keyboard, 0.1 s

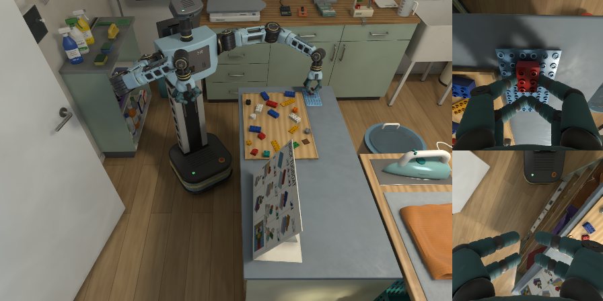R -205 891 1106, 0 100 0, 86 0 50, 19, tips 19 -18 109, 19 17 109, -19 17 109, -19 -17 109. L 494 1143 1495, -3 98 -22, 100 3 0, 25, tips 18 20 130, 19 -21 131, -19 -5 126, -19 5 126. Base. Camera 2037, -2 75 67, 100 3 0

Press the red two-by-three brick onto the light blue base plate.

L> a1 f4 x15
